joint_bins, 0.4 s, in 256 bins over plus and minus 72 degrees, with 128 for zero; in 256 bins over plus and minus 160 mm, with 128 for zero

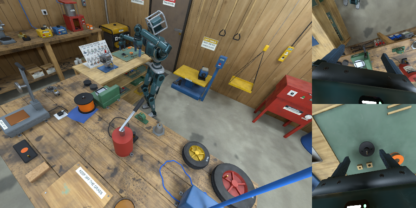R joints -9 62 33 73 57 -100 -151, 296 -673 963, 2 0 -100, -86 -50 -2, 88. L joints 151 56 -118 88 -59 115 -150, 390 357 1351, 0 0 -100, 0 100 0, 110. Torso joints 488. Base. Camera 802 1532 1887, -37 -62 -69, -90 41 12

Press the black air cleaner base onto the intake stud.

125 126 130 128 127 130 126 204 128 128 128 128 128 128 128 255 128 128 128 128
